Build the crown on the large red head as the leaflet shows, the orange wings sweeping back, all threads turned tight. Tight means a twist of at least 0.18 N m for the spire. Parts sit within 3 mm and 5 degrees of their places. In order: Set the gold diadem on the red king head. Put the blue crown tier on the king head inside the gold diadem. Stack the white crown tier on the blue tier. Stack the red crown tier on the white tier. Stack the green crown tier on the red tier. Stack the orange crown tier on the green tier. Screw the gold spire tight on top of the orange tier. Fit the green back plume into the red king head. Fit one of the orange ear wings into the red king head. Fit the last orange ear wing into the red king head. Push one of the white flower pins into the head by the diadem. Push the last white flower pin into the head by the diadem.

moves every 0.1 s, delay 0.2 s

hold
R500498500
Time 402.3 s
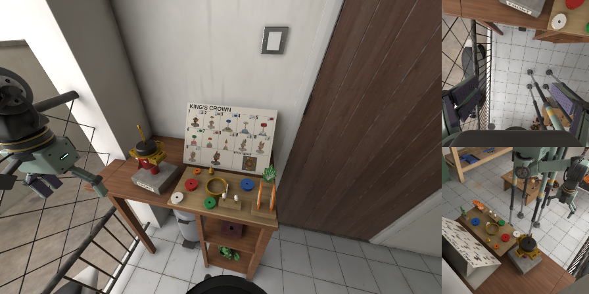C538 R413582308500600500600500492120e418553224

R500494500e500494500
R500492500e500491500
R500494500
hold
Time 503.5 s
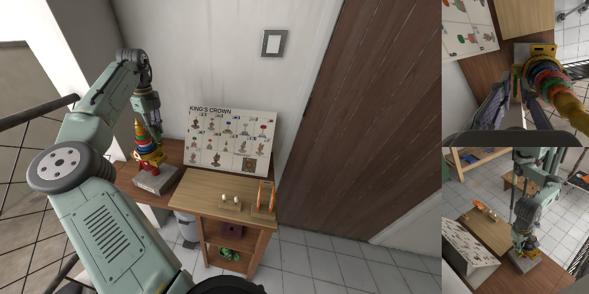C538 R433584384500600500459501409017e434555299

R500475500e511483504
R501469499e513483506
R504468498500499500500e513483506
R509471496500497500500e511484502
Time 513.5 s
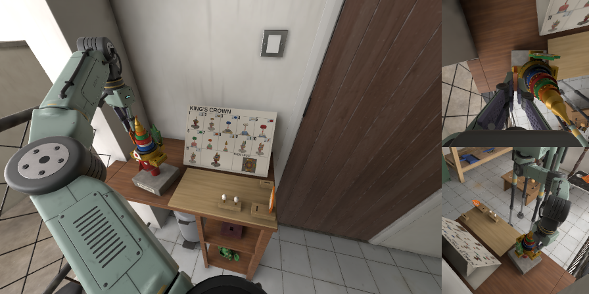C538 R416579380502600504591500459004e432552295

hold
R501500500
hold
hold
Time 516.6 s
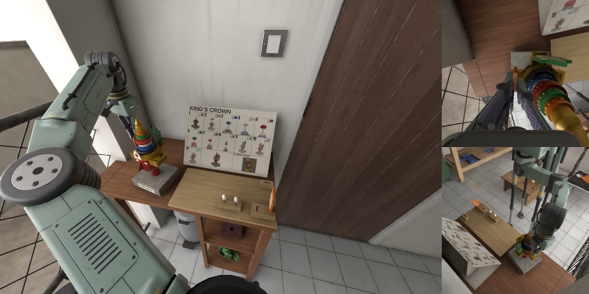C538 R416585380502600504591500459004e430555294

R500510500
R500508500500500500510
R500505500
hold
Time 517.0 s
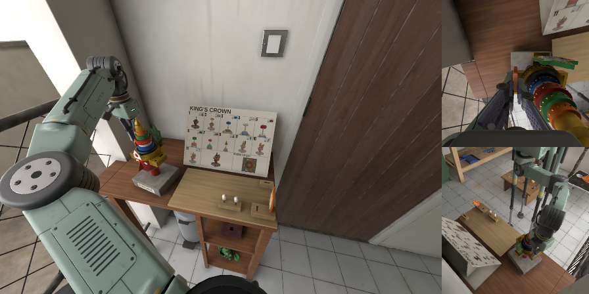C538 R416589380502600504591500459006e428557293

hold
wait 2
R500493500
R500485500
R501476500
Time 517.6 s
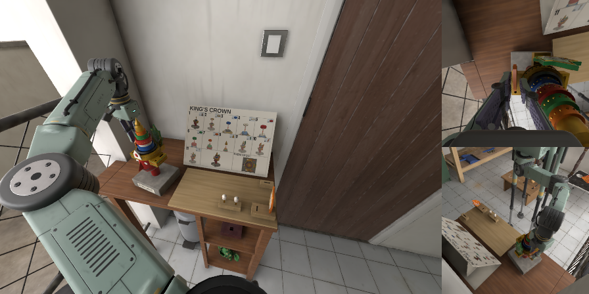C538 R415589380502600504591500459016e428557293

R501471501
R505466504
R510465507e522479515
R519470509500499501500e522480514
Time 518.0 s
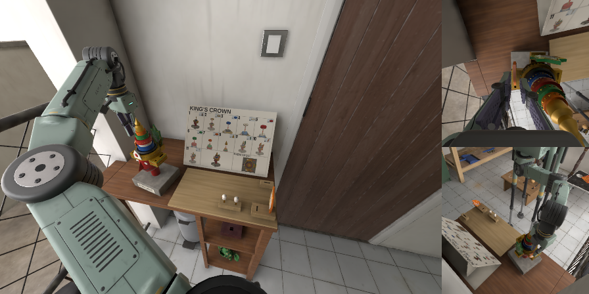C538 R416579380502600504591500459016e434551297

R529476508500498501500e517485510
R540484504499498501500e508491502
R547490497499498500500e497495493
R550498489500498500500e488498486
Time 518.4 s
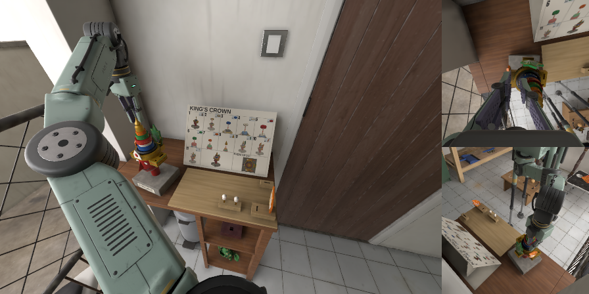C538 R425567383501600504592501461016e440544301

R552503483500497500500e486501484
R553507479499497499500e487502485
R551509478499498499503e489502487
R549511477499498499500e491502489
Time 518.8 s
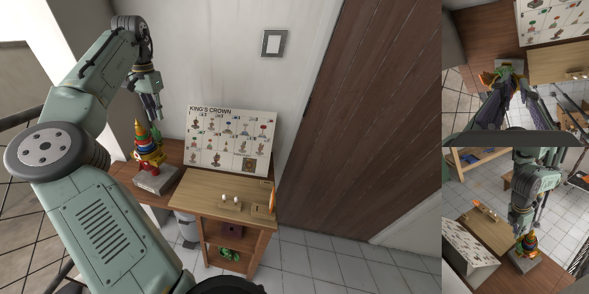C538 R447566378500600504593502464016e436544295

R550512475499498499504e493502492
R550512475499498499500e496501495
R549513475499498499500e498501497
R549513475499498499500e500500499
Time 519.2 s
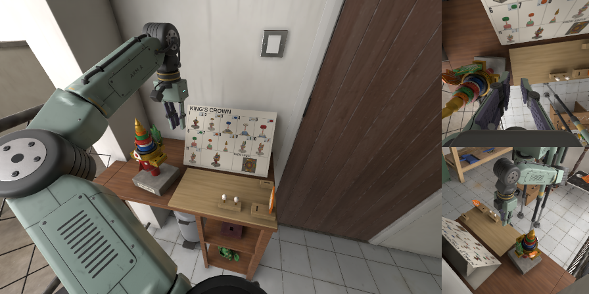C538 R467571369500600503594501466020e433544291

R548513476499498499500e502498502
R550513474499498499500e504497504
R548513475499498499500e506496506
R549514475499498499500e509495508
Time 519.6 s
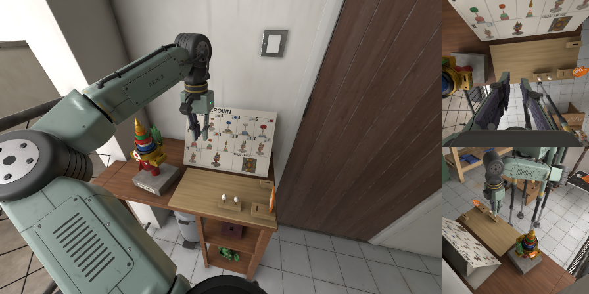C538 R488576359500600502595501469020e433543291

R549514475499497499500e511494510
R548514475e512503518
R548514475499498499500e514509524
R547515476499498499500
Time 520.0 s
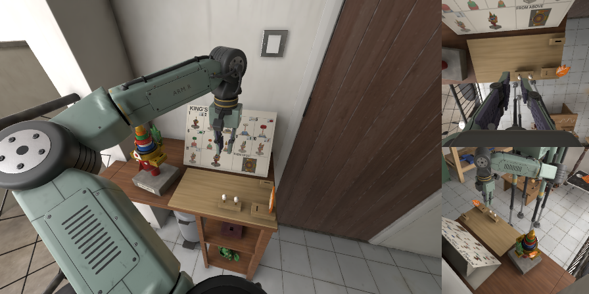C538 R508582348500600502596501473020e438542296

R548517476499498500500e521507527
R547519476499498500500e524510530
R545522477499497499500
R540525480
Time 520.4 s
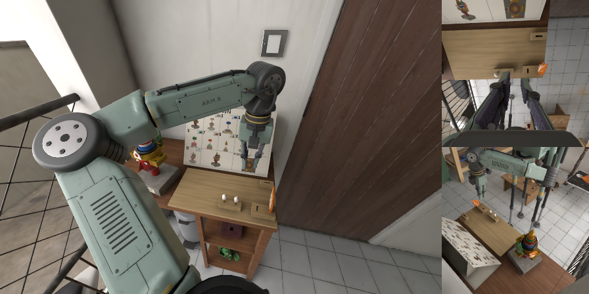C538 R528588338499600501597501475020e447545307

R532528484500499500500e521517524
R521530489e513524521
R511530494
R504523498
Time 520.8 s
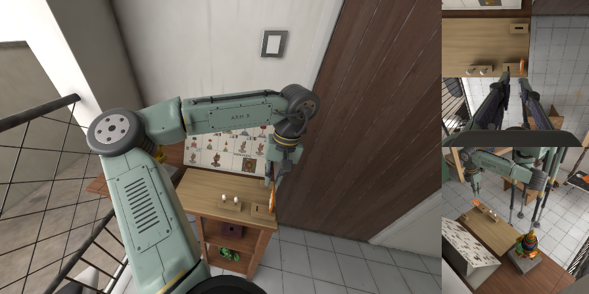C538 R543599330499600500598501478020e455550317

R501515499
R500508500500500499500
hold
hold
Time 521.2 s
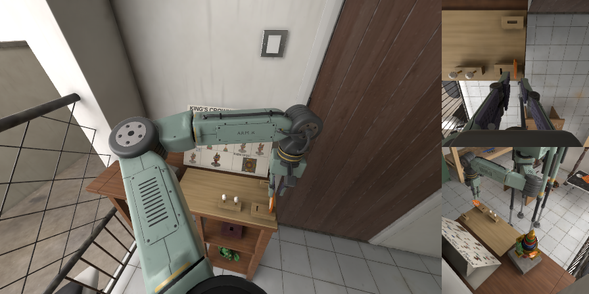C538 R545608329499600500598501478020e456554318

hold
R500505501
R500510501500499500500
R501516501
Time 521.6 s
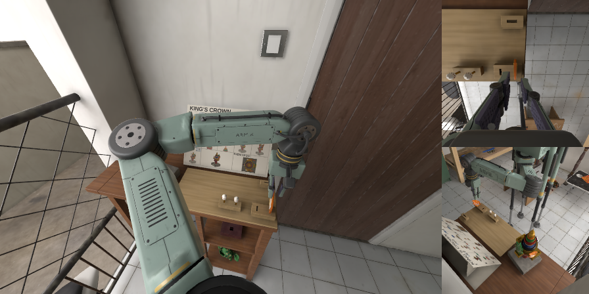C538 R545609329500600500598500478020e455555318

R501521500
R500522500
R500519500
R500515500
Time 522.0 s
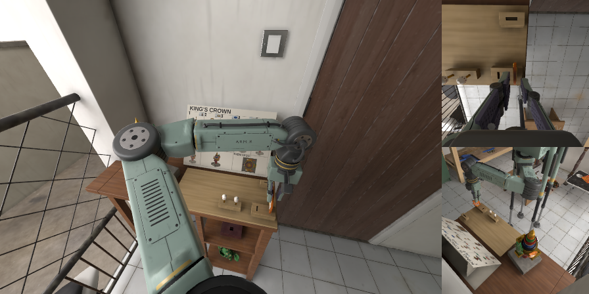C538 R545617329500600500598500479020e455558320

R500510500e500501500
R500505500
hold
hold
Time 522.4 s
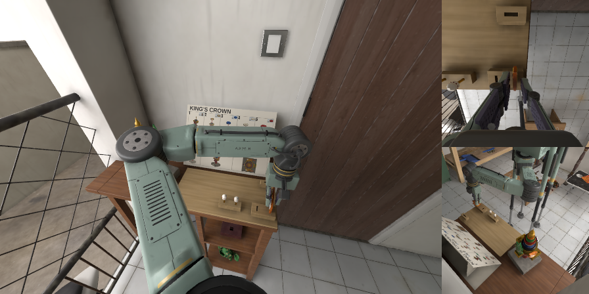C538 R545621329500600500598500479020e455560320

R500500500500500500480
hold
hold
hold
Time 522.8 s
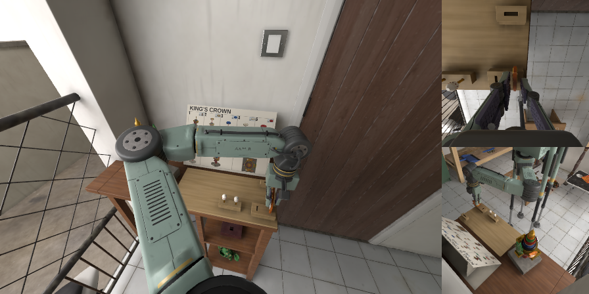C538 R545622329500600500598500479013e455560320

hold
hold
hold
hold
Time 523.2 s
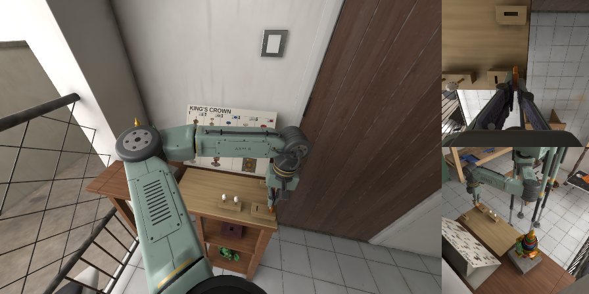C538 R545622329500600500598500479004e455560320

R500494500
R500488500
R500482500
R499479500
R497471502
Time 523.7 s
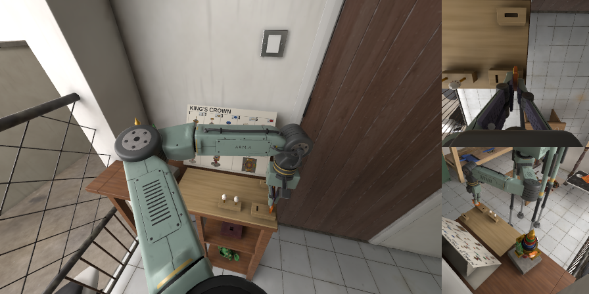C538 R545618329500600500598500479004e455558320

R493466503
R481464507500501500500e487487486
R469466511500502500500e478491481
R459469516500503500500e473496478
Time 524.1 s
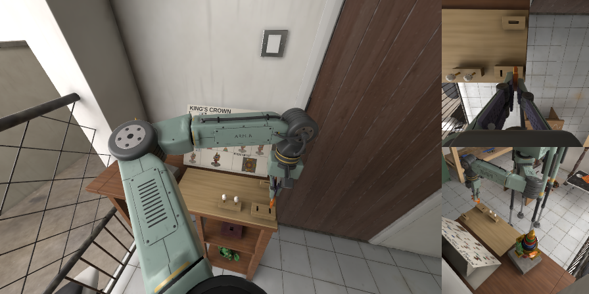C538 R543606330500600500598500479004e453553316

R455474518500503500500e471502477
R450478519501503501500e471505476
R449480519501503501500e473503474
R449481519501503501500e476491469
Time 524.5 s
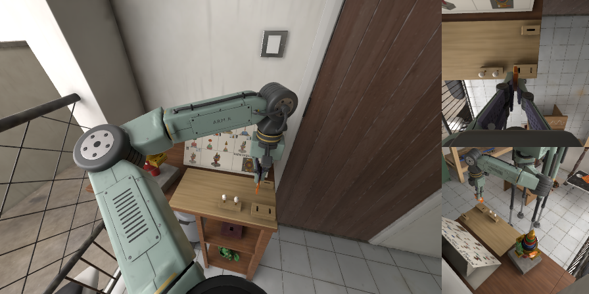C538 R526594336501600501597499475004e440554306

R449482520501503500500e479490469
R449482519501503500500e482497475
R448484520e486495476
R449484520500502501500e489489475
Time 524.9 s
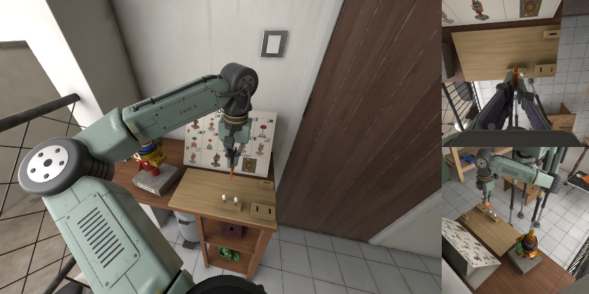C538 R504586345501600502596500470004e431552294

R448484519501503501500e492492480
R447484520501503500500e492499486
R449485520501503500500e494500490
R449486520501503501500e499489488
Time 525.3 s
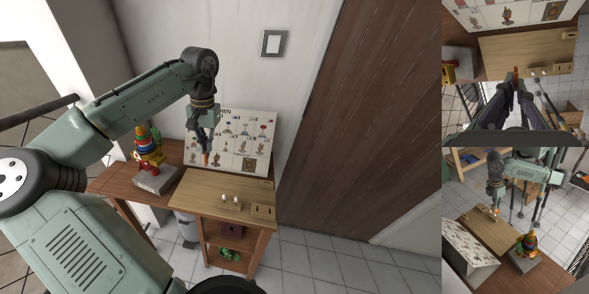C538 R482579353501600502594499467004e427550286

R450488519501503501500e500488489
R457491516501502501500e500495495
R465494514501502501500
R476497510
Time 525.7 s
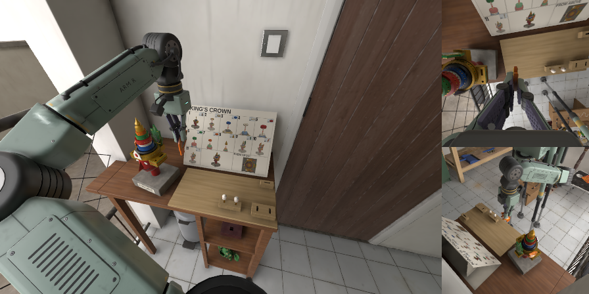C538 R461573361502600503593499463004e426547283

R485498507501501501500
R493500503
R498500501
R500500500500500500500
